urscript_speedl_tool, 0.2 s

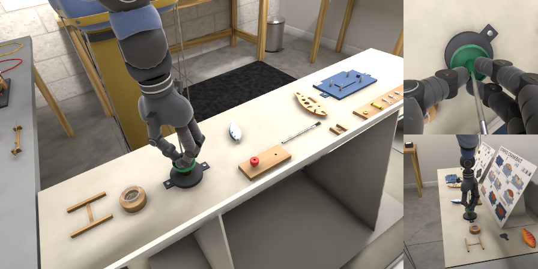R -89 403 385, 7 100 0, 93 -6 -37, 0, tips 0 -13 176, 15 13 179, -15 5 176. Base. Camera 484, -6 66 75, 100 10 0

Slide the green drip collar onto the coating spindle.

speedl(in_tool([0.000, 0.000, 0.000, 0.00, 0.00, 0.00]), a=5)
rq_move(240)
set_thumb([0.000, -0.026, 0.001])
set_index([0.000, 0.026, 0.002])
set_middle([0.000, 0.029, 0.004])
set_base([0.000, 0.000, 0.00])
